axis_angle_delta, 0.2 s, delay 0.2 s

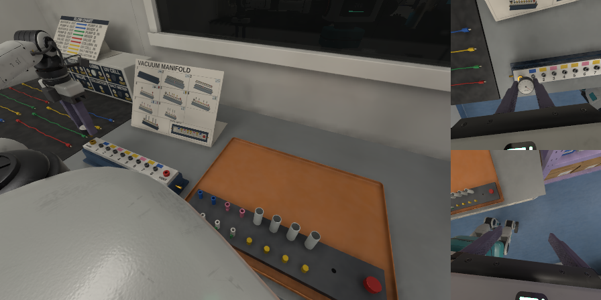R 307 -316 405, 0 0 -100, 0 -100 0, 128. L 121 774 147, 0 -1 -100, 39 -92 1, 41. Base. Head 49 42. Camera 125 63 530, 49 56 -67, 75 -66 0

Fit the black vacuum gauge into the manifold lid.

right position: 0.0 0.0 0.0
left position: -0.6 1.7 -1.8; rotation: 0.96 0.26 -0.07 0.8; gripper: 3.1
base: 0.0 0.0 0.0
head: -0.1 0.0
